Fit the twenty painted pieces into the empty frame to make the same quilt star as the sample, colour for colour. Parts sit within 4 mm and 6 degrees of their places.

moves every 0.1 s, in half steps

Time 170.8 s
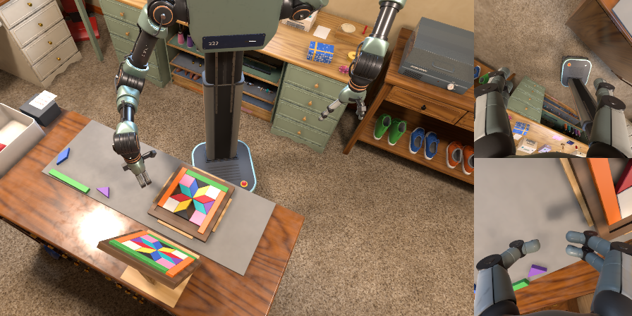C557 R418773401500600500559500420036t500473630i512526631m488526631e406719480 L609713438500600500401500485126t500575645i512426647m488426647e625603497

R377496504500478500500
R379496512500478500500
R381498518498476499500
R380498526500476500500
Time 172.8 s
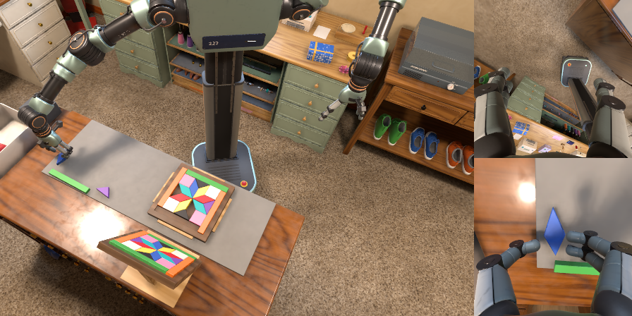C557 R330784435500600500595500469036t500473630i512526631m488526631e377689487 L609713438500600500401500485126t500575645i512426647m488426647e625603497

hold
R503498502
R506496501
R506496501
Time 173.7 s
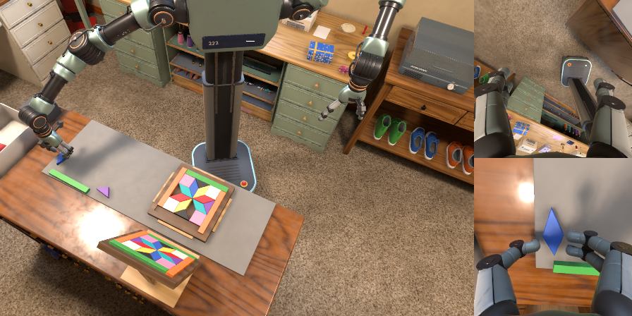C557 R330784434500600500595500469036t500473630i512526631m488526631e377689488 L609713438500600500401500485126t500575645i512426647m488426647e624603497

R501520503
R502516504
R502510504
R503506502
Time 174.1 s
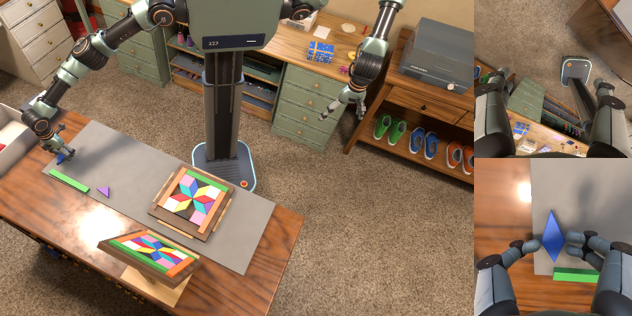C557 R330788435500600500595500469036t500473630i512526631m488526631e379693485 L609713438500600500401500485126t500575645i512426647m488426647e624603497

hold
hold
R499498502
hold
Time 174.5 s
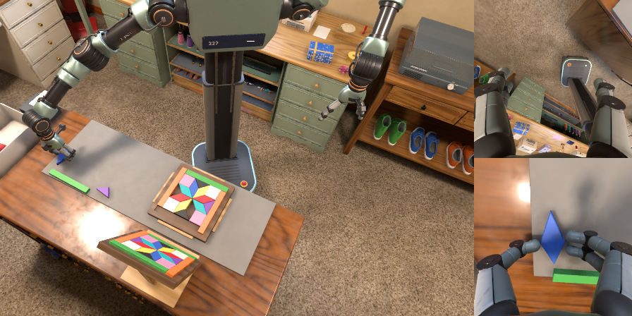C557 R330789435500600500595500469036t500473630i512526631m488526631e380693485 L609713438500600500401500485126t500575645i512426647m488426647e625603497

hold
Rt500505500i500496500m500495500
Rt500506500i500495500
Ri500495500m500495500
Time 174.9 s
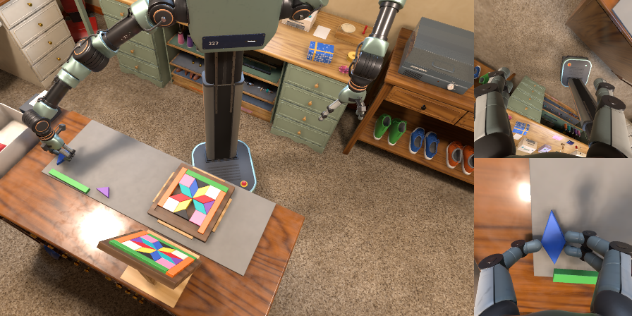C557 R330789435500600500595500469030t500476630i512523631m488523631e380694485 L609713438500600500401500485126t500575645i512426647m488426647e625603497

Rt500498500i500495500m500495500
Rt500499499i500499499m500498499
Rt500501498i500498498
R501496503i500500499
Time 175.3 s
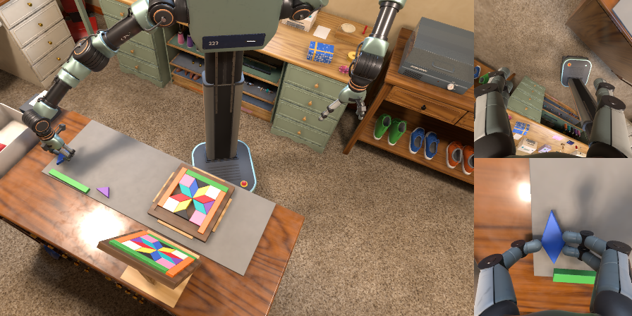C557 R330789435500600500595500469029t500475630i512521631m488521631e380693485 L609713438500600500401500485126t500575645i512426647m488426647e625603497

R501488503t500504499i500498500m500498500
R501478503m500498499
R501470503t500503499i500497499
R504462500500498500500
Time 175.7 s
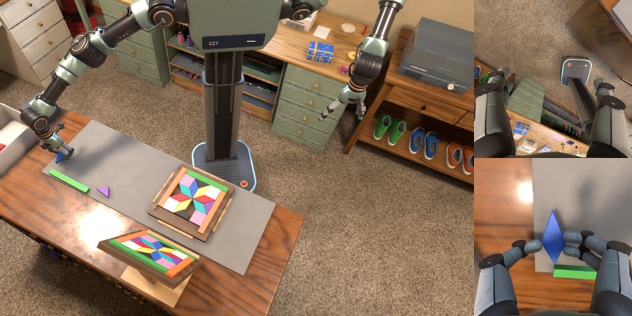C557 R330786435500600500595500469028t500476630i512522631m488521631e377690487 L609713438500600500401500485126t500575645i512426647m488426647e624603497

R524458491
R550460480500498500500
R588472465500496500500
R616486454498494499500
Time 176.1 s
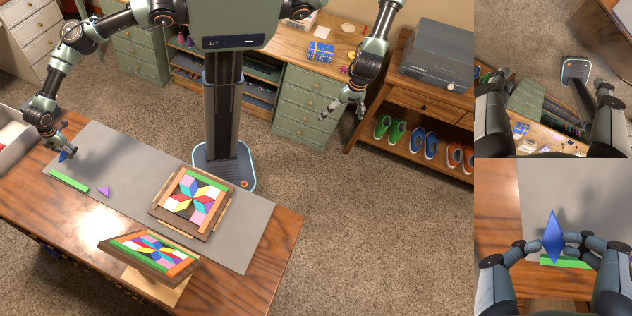C557 R341778430499600500596501471028t500476630i512522631m488521631e372679491 L609713438500600500401500485126t500575645i512426647m488426647e624603497

R628494450499494497500
R628496450501494498500
R629498448500494500500
R626498449500494500500
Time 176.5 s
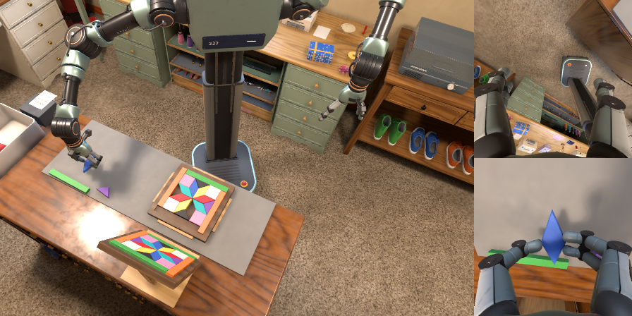C557 R368778418499600500597501475028t500476630i512522631m488521631e375687491 L609713438500600500401500485126t500575645i512426647m488426647e624603497

R626498449499492497500
R627498447498492499500
R627498447500494500500
R627498447500494500500
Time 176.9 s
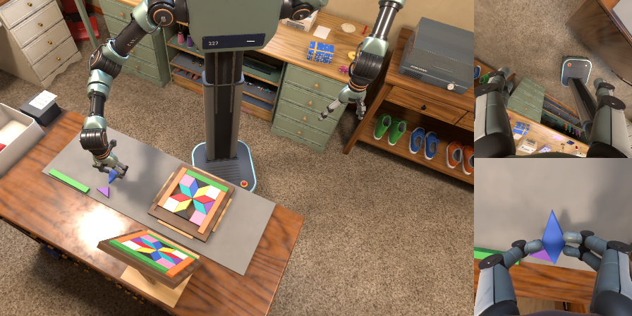C557 R395778407500600500598500480028t500476630i512522631m488521631e390708486 L609713438500600500401500485126t500575645i512426647m488426647e624603497

R630498447500494500500
R629498448500494500500
R626498449500492500500
R623500450500492500500
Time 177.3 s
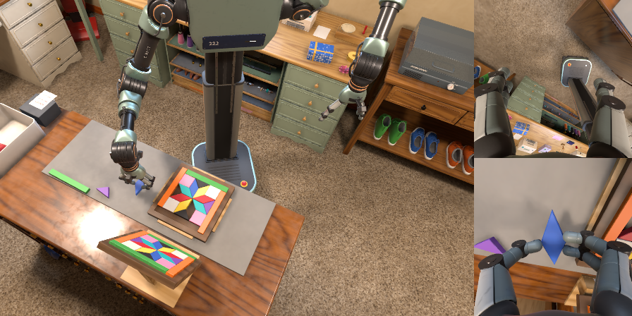C557 R423778395500600500599500485028t500476630i512522631m488521631e415722474 L609713438500600500401500485126t500575645i512426647m488426647e625603497

R628500450500494500500
R626498449500494500500
R624498448497494501500
R624500448497494501500
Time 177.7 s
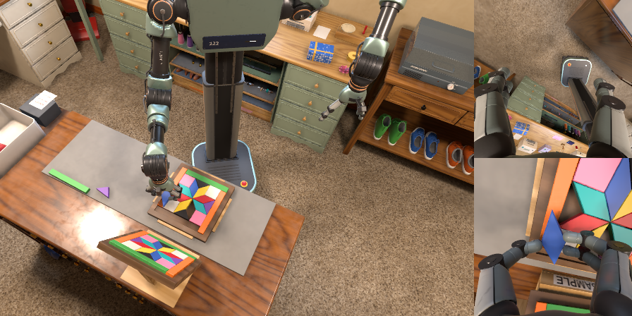C557 R450778383500600500599500490028t500476630i512522631m488521631e441724462 L609713438500600500401500485126t500575645i512426647m488426647e625603497

R610506456500494500500
R590510464500494500500
R555510480
R528506489
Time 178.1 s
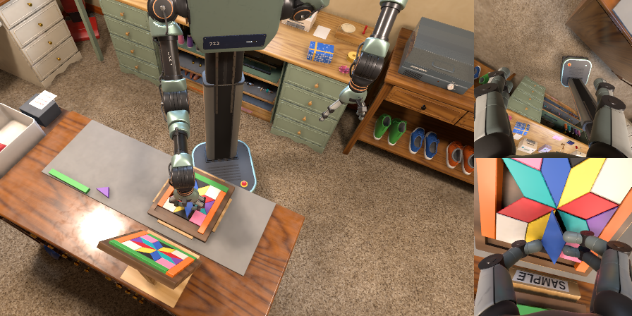C557 R470780375499600501600501494028t500476630i512522631m488521631e457719453 L609713438500600500401500485126t500575645i512426647m488426647e625603497

R507502497
hold
hold
hold
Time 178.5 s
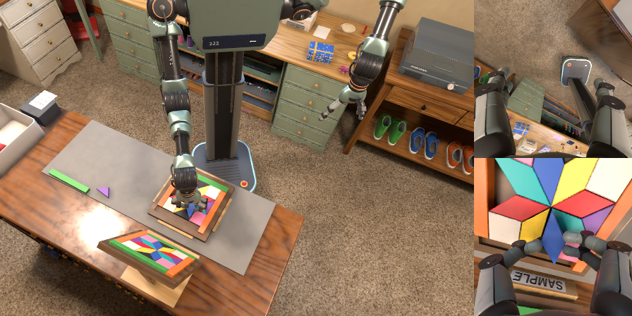C557 R472780374500600500600500494028t500476630i512522631m488521631e458718453 L609713438500600500401500485126t500575645i512426647m488426647e625603497

hold
hold
R496500502
hold
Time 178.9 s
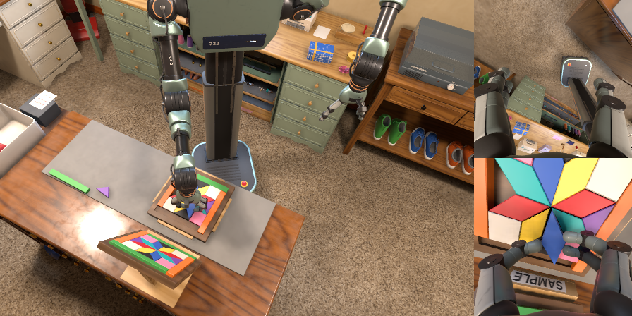C557 R471781374500600500600500494028t500476630i512522631m488521631e458718453 L609713438500600500401500485126t500575645i512426647m488426647e625603497

R495498504
R496498502
hold
hold
R499502502
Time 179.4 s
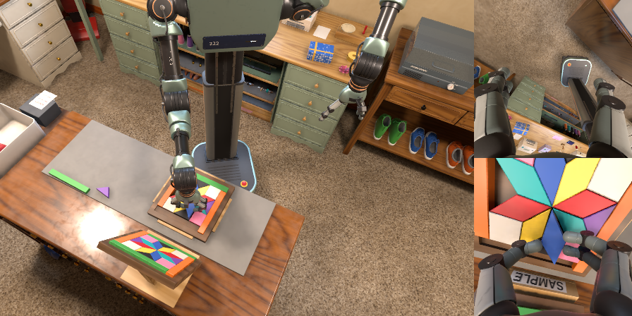C557 R471781374500600500600500494028t500476630i512522631m488521631e457718453 L609713438500600500401500485126t500575645i512426647m488426647e625603497

R498508503500498500500
R498512503
R499512502
R497512501
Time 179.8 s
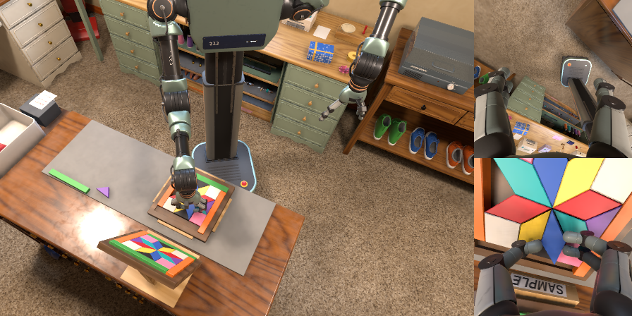C557 R471783374500600500600500494028t500476630i512522631m488521631e457718453 L609713438500600500401500485126t500575645i512426647m488426647e625603497

R497508501
R499504502
hold
hold
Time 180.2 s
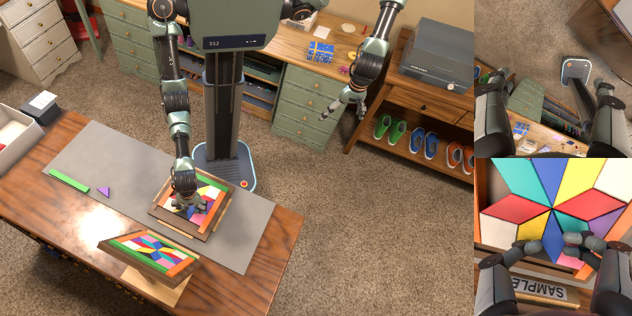C557 R471785374500600500600500494028t500476630i512522631m488521631e457718452 L609713438500600500401500485126t500575645i512426647m488426647e625603497

hold
Rt500501500i500498500m500499500
R498500503t500499500i500499500m500499500
Rt500498500i500502500m500502500
Rt500497500i500504500m500503500
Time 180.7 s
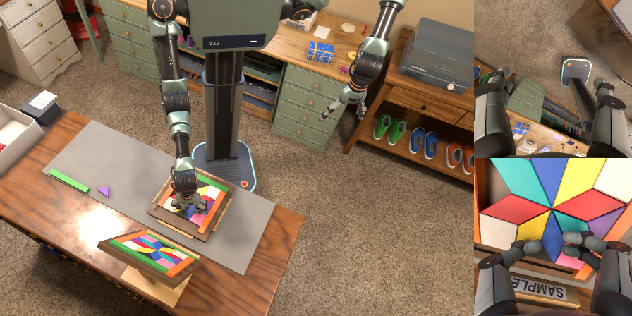C557 R471785374500600500600500494030t500475630i512522631m488521631e457718452 L609713438500600500401500485126t500575645i512426647m488426647e625603497

R496498502
R497494501m500503500
R499484502
R495474504498498499500
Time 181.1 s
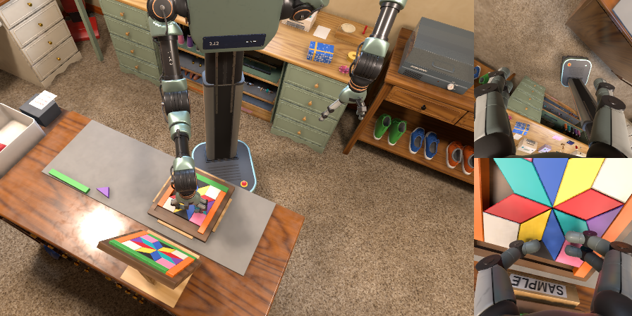C557 R471783374500600500600500495035t500473630i512525631m488525631e457718452 L609713438500600500401500485126t500575645i512426647m488426647e625603497

R476476509498492499500t500501500
R447484514500484500500
R412490520500472500500
R382494528500462500500
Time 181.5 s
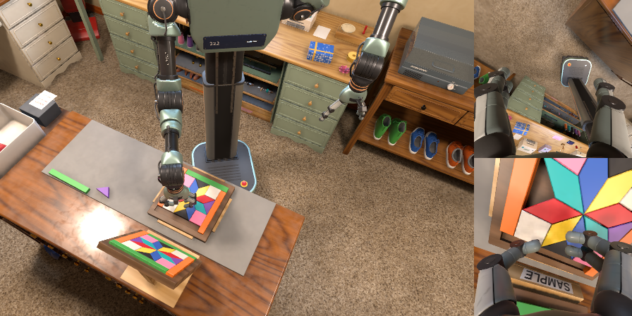C557 R461780377500600500600500507034t500474630i512525631m488525631e450721456 L609713438500600500401500485126t500575645i512426647m488426647e625603497

R368498531501458498500
R367498532501456498500
R368498533500456500500
R369498532500456500500
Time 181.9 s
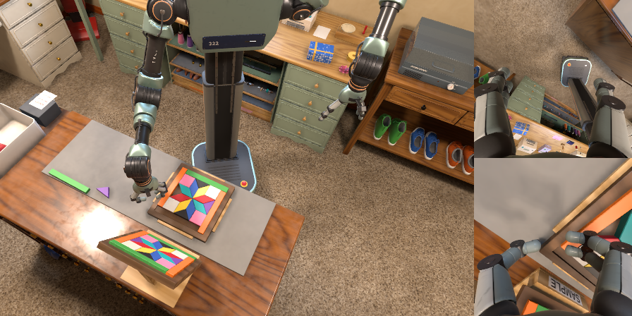C557 R429780384500600500591500542034t500474630i512525631m488525631e428722463 L609713438500600500401500485126t500575645i512426647m488426647e625603497

R371498530500458500500
R372498531500458500500
R371500533500458500500
R375502530500458500500
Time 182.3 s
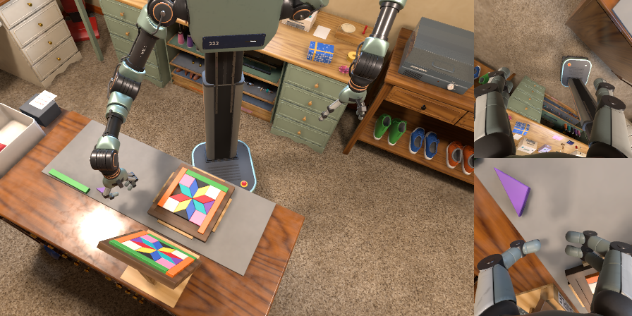C557 R401780391500600500573500569034t500474630i512525631m488525631e407716469 L609713438500600500401500485126t500575645i512426647m488426647e625603497

R391510527500464500500
R411516522499470502500
R443514516499480502500
R470508510500490500500
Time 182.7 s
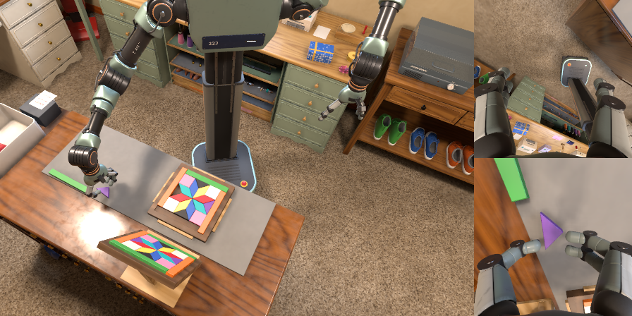C557 R385783394500600500559500581034t500474630i512525631m488525631e398710471 L609713438500600500401500485126t500575645i512426647m488426647e625603497

R490502505500496500500
hold
R501498503
hold
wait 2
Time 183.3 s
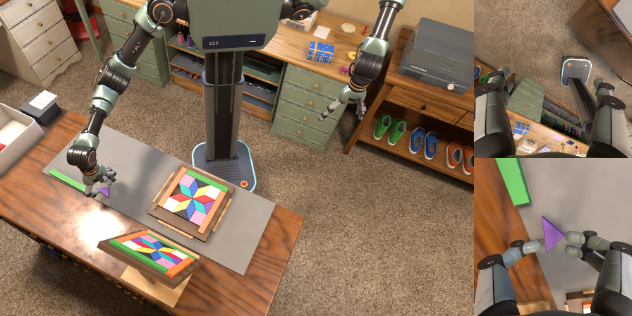C557 R383784395500600500557500582034t500474630i512525631m488525631e398710472 L609713438500600500401500485126t500575645i512426647m488426647e625603497

R502498501
hold
R503496502
hold
R501498503
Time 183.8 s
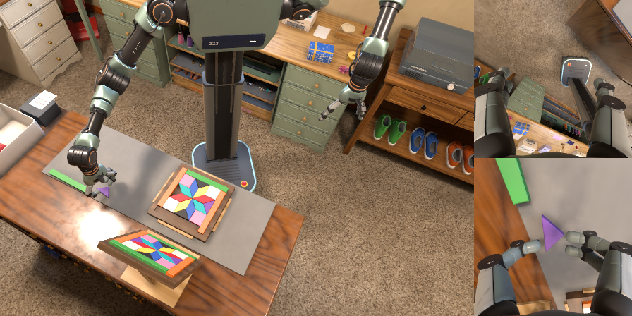C557 R384784394500600500557500582034t500474630i512525631m488525631e398710472 L609713438500600500401500485126t500575645i512426647m488426647e625603497

hold
R499504502t500501500i500499500m500499500
R502514501t500503499i500498499m500498499
R502520501t500501500i500499500m500499500
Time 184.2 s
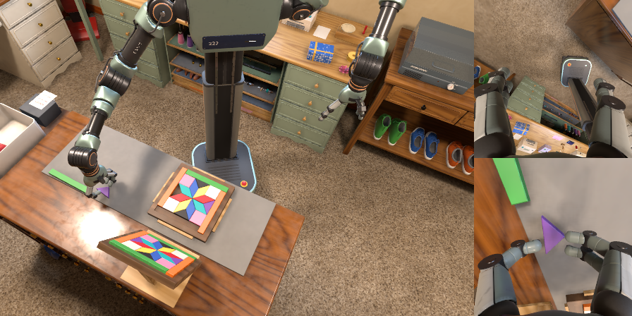C557 R384786394500600500557500582032t500476629i512524630m488524630e399710471 L609713438500600500401500485126t500575645i512426647m488426647e625603497

R501518503t500502499i500498499m500498499
R501512503t500502499
R501508503t500499500i500499500m500499500
Rt500501500i500498500m500499500
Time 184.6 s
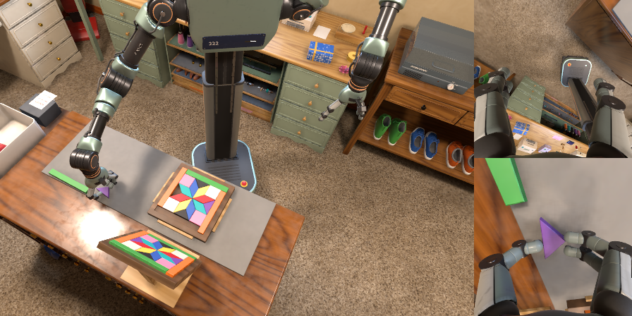C557 R384789394500600500557500582029t500477629i512523630m488523630e400711470 L609713438500600500401500485126t500575645i512426647m488426647e625603497

Rt500499501i500501501m500501501
Rt500502500i500499500m500499500
Rt500500501
Rm500499500
Rt500504500i500495500m500496500
Rm500496501
Rt500504500m500496501
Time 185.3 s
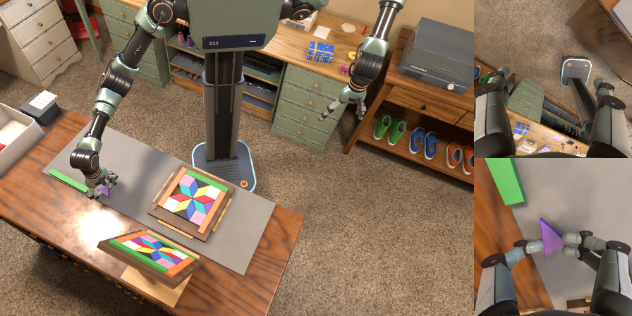C557 R384789394500600500557500582023t500479630i512519630m488520630e401711470 L609713438500600500401500485126t500575645i512426647m488426647e625603497

Rt500498500i500495500m500495500
Rt500499499i500499500m500499499
R499500502t500501498i500499499m500498498
R499494502t500503498m500500499
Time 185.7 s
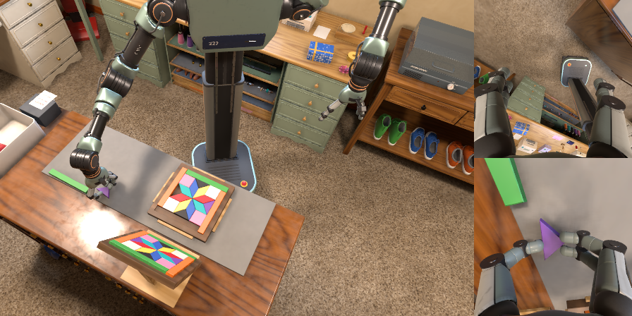C557 R384789394500600500557500582022t500478630i512517631m488518631e401711470 L609713438500600500401500485126t500575645i512426647m488426647e625603497

R501484503t500504499i500499500m500498500
R501476503i500498500
R499468502
R511460502500506500500i500497499m500497499
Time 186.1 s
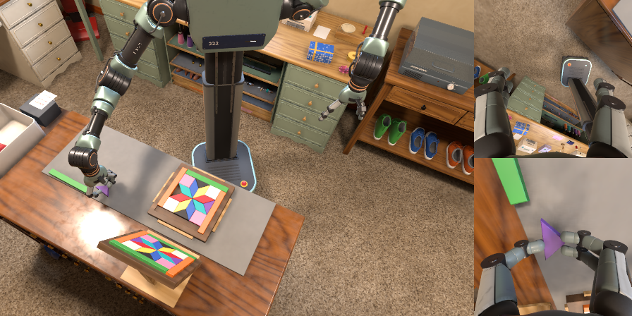C557 R384786394500600500557500582022t500480629i512518631m488519631e398710471 L609713438500600500401500485126t500575645i512426647m488426647e625603497

R534458502500520500500
R567466502500538500500
R603480501500556500500
R623490499500566500500
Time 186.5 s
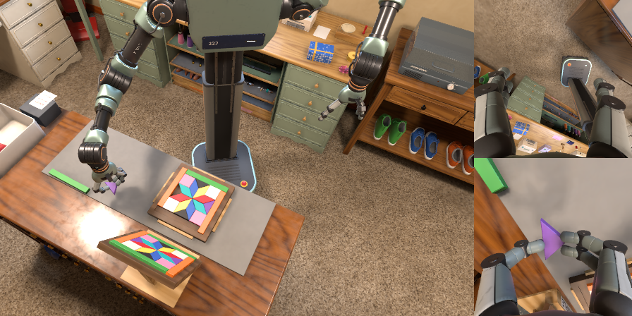C557 R397778394500600500577500564022t500480630i512518631m488518631e400713474 L609713438500600500401500485126t500575645i512426647m488426647e625603497

R627496501500570500500
R627498501501572498500
R629498500501572498500
R628498499500572500500
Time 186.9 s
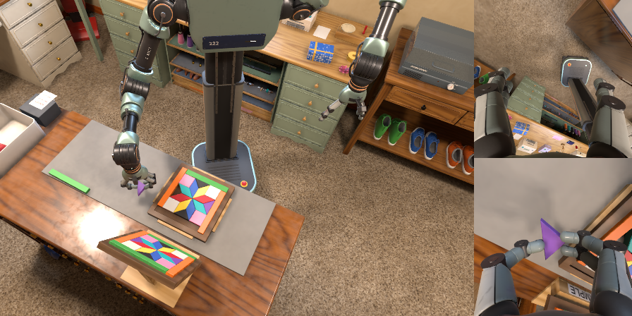C557 R425778394500600500599500516022t500480630i512518631m488518631e418723473 L609713438500600500401500485126t500575645i512426647m488426647e625603497

R623500499500570500500
R615504501500566500500
R600508501500558500500
R573512501500542500500
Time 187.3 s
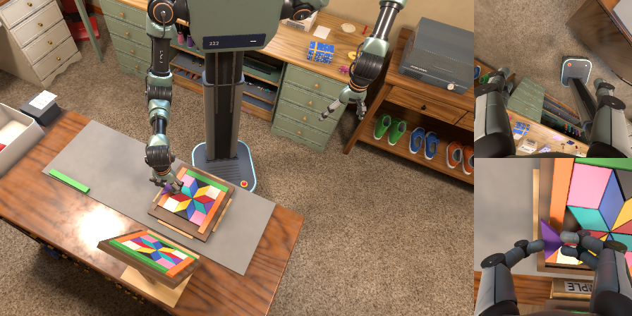C557 R450779393500600500594500467022t500480630i512518631m488518631e439728472 L609713438500600500401500485126t500575645i512426647m488426647e625603497

R542510500501524498500
R518504502501512498500
R503500502
R499500502498500499500
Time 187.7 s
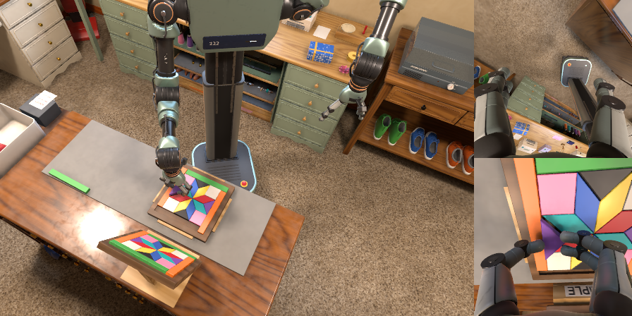C557 R457780393500600501590500456022t500480630i512518631m488518631e445729472 L609713438500600500401500485126t500575645i512426647m488426647e625603497

hold
hold
hold
hold
R496498502
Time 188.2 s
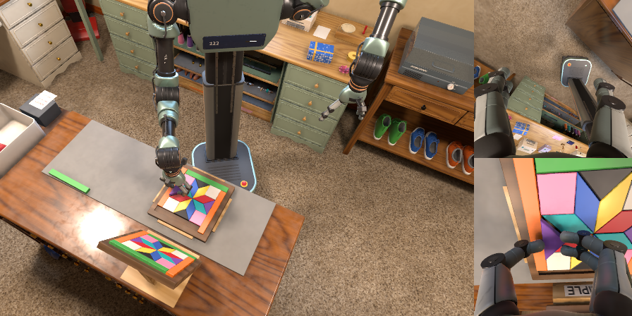C557 R456780393500600500590500456022t500480630i512518631m488518631e445729472 L609713438500600500401500485126t500575645i512426647m488426647e625603497

hold
hold
hold
R498504503
R498510503
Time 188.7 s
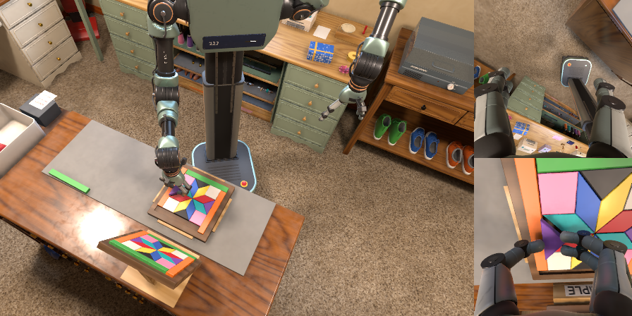C557 R456781393500600500590500456022t500480630i512518631m488518631e444729472 L609713438500600500401500485126t500575645i512426647m488426647e625603497

R498512503
R499512502
R499514502t500502500i500497498m500497498
R499510502
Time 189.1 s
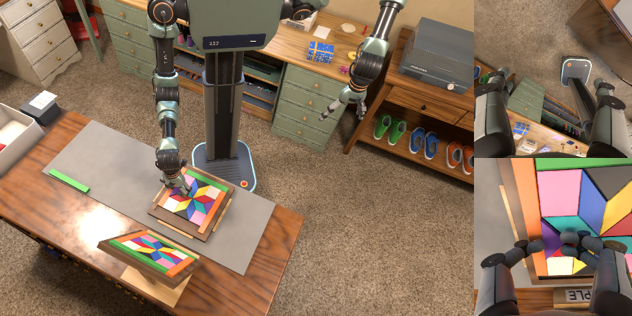C557 R456784394500600500590500456022t500479630i512518631m488518631e445729473 L609713438500600500401500485126t500575645i512426647m488426647e625603497

R499504502
hold
hold
R498500503i500499500m500499500
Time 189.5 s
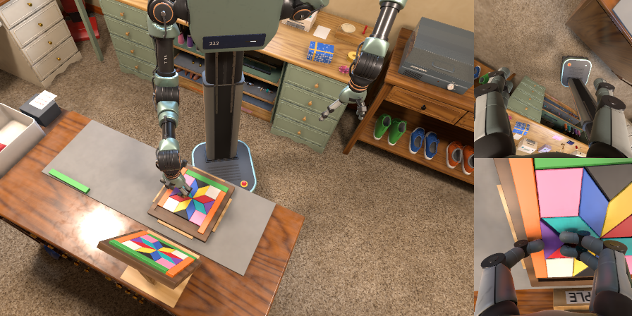C557 R456785393500600500590500456021t500479631i512517630m488518630e445729473 L609713438500600500401500485126t500575645i512426647m488426647e625603497

Rt500501500
R499500502t500499500i500501500m500501500
Rt500497500i500502500m500502500
R499498502t500496500i500504500m500504500
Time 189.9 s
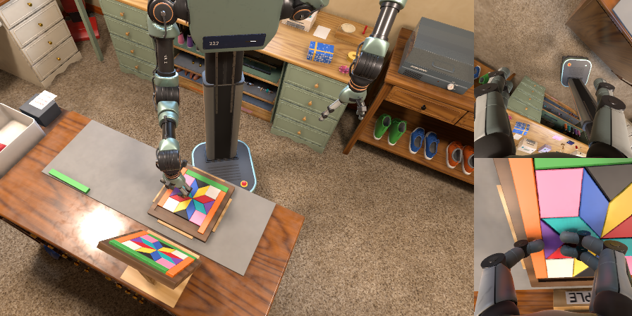C557 R456785394500600500590500456023t500479630i512518630m488518630e445729473 L609713438500600500401500485126t500575645i512426647m488426647e625603497

R499494502t500494501i500505500m500505500
R499484502t500494500i500506500m500506500
R491472504500504500500t500497499i500505500
R458448507500520500500
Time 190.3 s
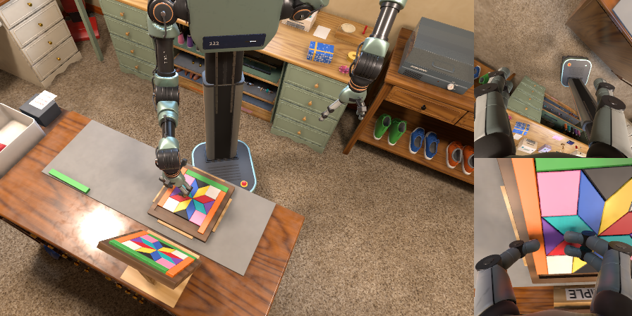C557 R456782394500600500589500455035t500472630i512524631m488524631e444729473 L609713438500600500401500485126t500575645i512426647m488426647e625603497

R426434508500534500500t500501499
R429452508500532500500
R451482507500522500500
R476496504500512500500
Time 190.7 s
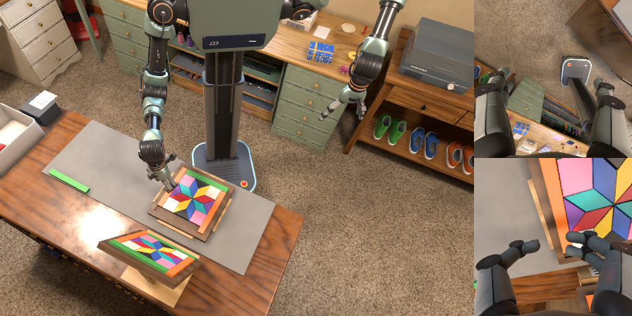C557 R443773395500600500578500438035t500473629i512525631m488525631e431727473 L609713438500600500401500485126t500575645i512426647m488426647e625603497

hold
hold
hold
B500499500
